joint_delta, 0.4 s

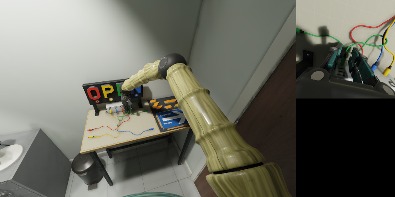R joints 107 -3 32 66 -40 -50 34, 895 59 50, 2 0 -100, -11 99 0, 30. Torso joints 757. Camera 136 -12 756, 78 -11 -62, -14 -99 0

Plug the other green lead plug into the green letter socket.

R572510473598492600646500
